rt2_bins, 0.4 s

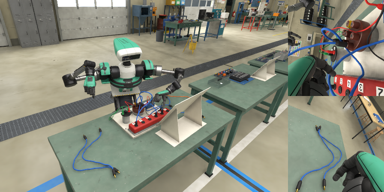R 466 -324 284, 1 1 -100, 99 -14 1, 16, tips 15 25 124, 16 68 125, 6 44 74, -10 40 66, -21 39 60. L 501 159 154, 46 -38 -80, 46 88 -15, 48, tips 15 -4 124, 15 -89 125, 6 -44 74, -10 -40 66, -21 -39 59. Base. Camera 1649 -332 917, -83 27 -48, 29 96 4

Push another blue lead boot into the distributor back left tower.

0 128 128 128 128 128 128 215 128 128 128 128 128 128 128 128 128 128 128 128 128 128 128 124 128 135 128 128 128 129 128 128 128 128 128 128 128 128 128 128 128 128 128 128 128 128 128 128
